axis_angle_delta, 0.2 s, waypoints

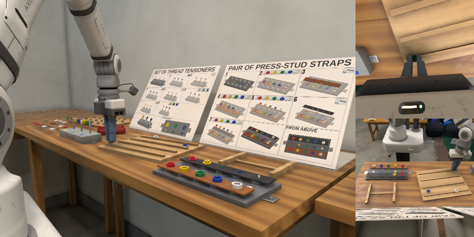R 456 400 38, 0 0 -100, 6 -100 0, 10. Camera 65 -409 212, 63 77 -13, 77 -64 -2

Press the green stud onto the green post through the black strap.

position: 0.2 -1.3 2.0; gripper: 0.0
